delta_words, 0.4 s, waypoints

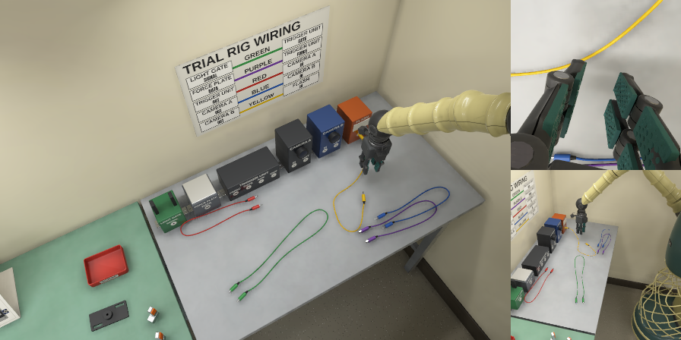R 319 1182 782, 0 100 2, 97 0 22, 32. Base. Camera 1264, -6 83 55, 100 7 0

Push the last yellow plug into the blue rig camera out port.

R left 19 down 7 near 106 tipaway 1 cw 13 B500500500
